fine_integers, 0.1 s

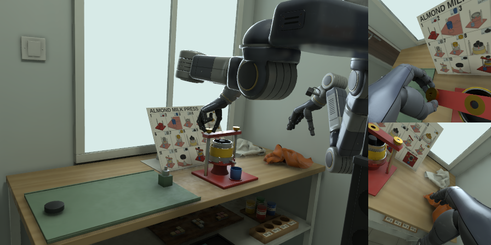R 415 -348 222, 0 0 -100, 100 1 0, 96, tips 15 -12 123, 21 106 124, 4 106 125, -13 107 122, -28 104 102. L 570 8 213, 2 -1 -100, -69 -72 -1, 21, tips 14 -30 124, 24 -68 125, 6 -65 125, -10 -43 56, -22 -41 51. Base. Camera -409 696 452, 85 -49 -18, -49 -87 6
41501,-34799,22216,-22098,-22284,-10,9600,1495,-1203,12306,2111,10564,12424,395,10632,12532,-1255,10668,12163,-2815,10435,10223,57029,805,21324,29157,-11683,307,2144,1435,-3020,12376,2357,-6807,12476,574,-6520,12470,-978,-4315,5552,-2171,-4148,5099,0,0,0

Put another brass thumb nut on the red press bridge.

41540,-34799,22197,-22100,-22285,-3,9600,1492,-1200,12307,2113,10562,12425,393,10631,12533,-1256,10666,12164,-2816,10434,10224,57168,879,21377,25927,-17632,330,632,1556,-4166,12080,2340,-6389,12391,581,-5786,12190,-989,-4338,5515,-2097,-4061,5177,-3,-7,-3
